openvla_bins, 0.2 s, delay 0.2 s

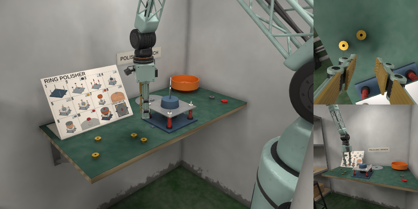R -57 33 1199, 0 92 39, -21 -39 90, 44. Base. Camera 625, 1 -92 -39

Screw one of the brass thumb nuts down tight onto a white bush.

114 151 128 129 106 118 63 128 128 128
